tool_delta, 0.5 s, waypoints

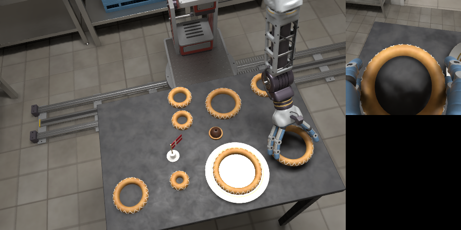R 319 1015 427, 26 74 -63, -93 0 -38, 126, tips 19 -75 146, 18 75 146, -18 79 144, -18 -81 143. Camera 1075, -8 87 49, 100 10 0

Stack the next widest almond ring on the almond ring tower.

R505516494498500502500t500500500i500500500m500460509r500538510
